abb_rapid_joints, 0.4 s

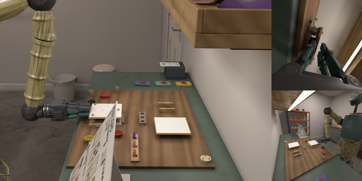R joints 112 -6 4 126 8 106 -89, 710 -160 56, 100 -1 3, -3 -1 100, 17. Torso joints 656. Base. Camera 867 -1416 660, 4 92 -38, 100 -4 2
MoveAbsJ [112.2,-6.5,4.3,126.2,8.4,105.9,-89.1], vmax, fine, tool0;
g_MoveTo 16.9;
Set_torso [655.6];
Set_base [0.0,0.0,0.0];

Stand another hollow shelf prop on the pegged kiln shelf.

MoveAbsJ [123.8,-4.3,3.8,132.3,-7.7,88.8,-80.6], vmax, fine, tool0;
g_MoveTo 22.9;
Set_base [0.1,0.0,0.0];
